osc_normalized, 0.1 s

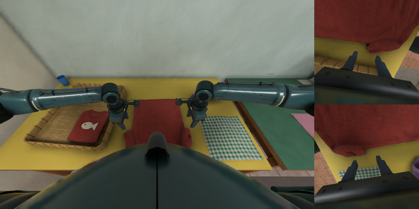R 402 -177 108, 0 0 -100, 100 10 0, 55. L 391 168 106, 0 -2 -100, -100 5 0, 52. Base. Head 0 50. Camera 106 0 589, 64 0 -77, 0 -100 0

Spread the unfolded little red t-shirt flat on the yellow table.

[0.012, -0.011, -0.033, 0.000, 0.000, 0.104, -0.03, 0.009, 0.011, -0.034, 0.000, 0.003, -0.090, -0.01, 0.000, 0.000, 0.000, 0.000, 0.000]
